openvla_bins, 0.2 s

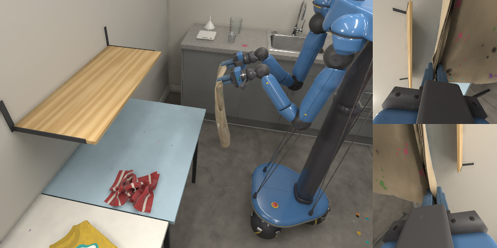R 221 -345 1566, -91 22 35, -39 -76 -52, 13. L 182 -231 1423, -88 15 45, 38 79 48, 12. Base. Camera 1851, 2 -78 -62

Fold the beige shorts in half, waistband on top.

128 128 128 128 128 128 0 128 128 128 128 128 128 17 127 128 128
